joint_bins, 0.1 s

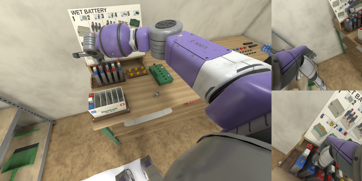R joints 103 17 -99 68 53 -65 74, 651 -56 979, 0 -1 -100, 98 -18 0, 4, tips 15 34 123, 16 64 125, 7 44 67, -10 40 59. L joints 2 54 49 134 69 -98 15, 331 398 1095, 0 0 -100, -100 0 0, 96, tips 15 12 123, 21 -106 124, 4 -106 125, -13 -107 122. Torso joints 488. Base. Head -27 53. Camera 121 -34 1372, 53 -28 -80, -46 -89 0

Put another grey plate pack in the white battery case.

129 128 128 129 128 127 128 0 128 128 128 128 128 128 128 128 128 128 128 128 128 128 128 128 128 128 128 255 128 128 128 128 128 128 128 128 128 128 128 128 128 128 128 128 128 128
